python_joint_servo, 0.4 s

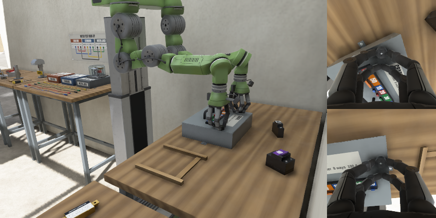R joints -4 -5 95 1 35 -110 135, 542 -169 88, 1 0 -100, -10 -99 0, 20, tips 18 -19 147, 18 17 146, -18 7 143, -18 -6 143. L joints -17 7 54 46 51 -136 -138, 551 57 88, 0 0 -100, 90 -44 0, 20, tips 19 18 146, 18 -18 146, -18 -7 143, -18 7 143. Torso joints 797. Base. Camera 908 -1056 485, -56 76 -32, 81 58 -4
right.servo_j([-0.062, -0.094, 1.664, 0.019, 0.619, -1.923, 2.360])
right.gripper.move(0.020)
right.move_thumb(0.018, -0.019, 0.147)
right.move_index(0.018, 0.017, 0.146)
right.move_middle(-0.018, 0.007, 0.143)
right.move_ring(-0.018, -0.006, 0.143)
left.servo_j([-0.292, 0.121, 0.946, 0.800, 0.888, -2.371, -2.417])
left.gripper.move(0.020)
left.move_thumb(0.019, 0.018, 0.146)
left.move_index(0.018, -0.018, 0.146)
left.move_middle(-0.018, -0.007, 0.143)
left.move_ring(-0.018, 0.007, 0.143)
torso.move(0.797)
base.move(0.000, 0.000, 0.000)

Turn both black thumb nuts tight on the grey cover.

right.servo_j([-0.073, -0.091, 1.660, 0.022, 0.624, -1.933, 2.669])
right.gripper.move(0.006)
right.move_thumb(0.019, -0.009, 0.143)
right.move_index(0.020, 0.004, 0.141)
right.move_middle(-0.018, 0.005, 0.141)
right.move_ring(-0.018, -0.004, 0.141)
left.servo_j([-0.290, 0.107, 0.926, 0.854, 0.916, -2.410, -2.686])
left.gripper.move(0.006)
left.move_thumb(0.019, 0.009, 0.143)
left.move_index(0.018, -0.005, 0.142)
left.move_middle(-0.018, -0.005, 0.142)
left.move_ring(-0.018, 0.004, 0.142)
